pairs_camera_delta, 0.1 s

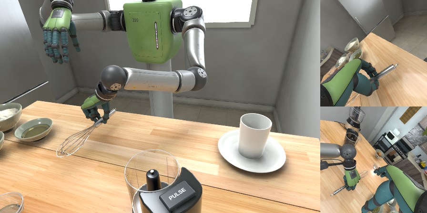R -289 -173 666, 7 86 51, -2 51 -86, 96, tips 15 -12 123, 21 106 124, 4 106 125, -13 107 122, -28 104 102. L -217 50 758, 4 84 54, 90 21 -39, 15, tips 15 -34 123, 23 -64 125, 6 -64 124, -10 -40 58, -21 -40 53. Camera 484, -7 -86 -51

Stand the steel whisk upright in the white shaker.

R: position x=+0 y=+0 z=+0 | L: position x=+20 y=-36 z=-29 rotation rx=+4.6 ry=-7.2 rz=-0.3 grip=-15 thumb thumb_x=+1 thumb_y=-17 thumb_z=-6 index index_x=-1 index_y=+8 index_z=-3 middle middle_x=+0 middle_y=+8 middle_z=-3 ring ring_x=+0 ring_y=-1 ring_z=-1 little little_x=+0 little_y=-1 little_z=-1
